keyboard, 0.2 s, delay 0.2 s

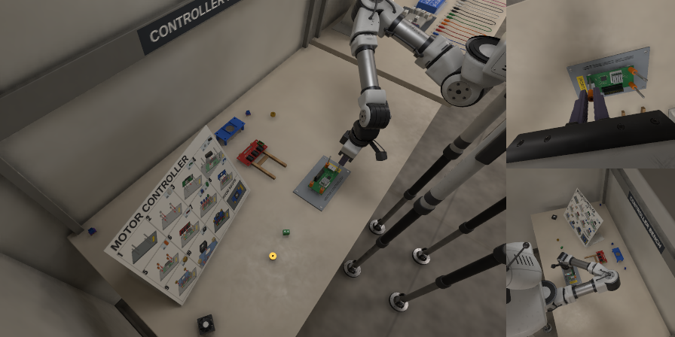R 326 794 579, -8 99 6, -63 -1 -77, 11. Base. Camera 900, 2 83 56, 100 -2 0

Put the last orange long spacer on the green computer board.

> f25 x11
